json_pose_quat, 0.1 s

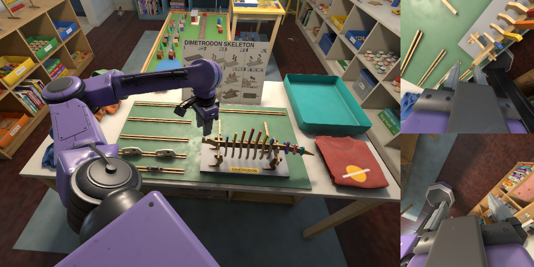R 416 -568 379, 0 0 -100, 0 -100 0, 94. L 405 367 183, 1 0 -100, -26 -97 0, 35. Base. Head 47 50. Camera 102 57 675, 43 47 -77, 74 -68 0
{"right": {"position": [0.416, -0.568, 0.379], "rotation": [0.000, -1.000, 0.000, 0.000], "gripper": 0.094}, "left": {"position": [0.405, 0.367, 0.183], "rotation": [0.001, -0.991, 0.132, -0.004], "gripper": 0.035}, "base": [0.000, 0.000, 0.000], "head": [0.827, 0.877]}

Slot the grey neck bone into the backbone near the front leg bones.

{"left": {"position": [0.346, 0.395, 0.160], "rotation": [0.003, -0.972, 0.235, 0.000]}, "head": [0.826, 0.877]}
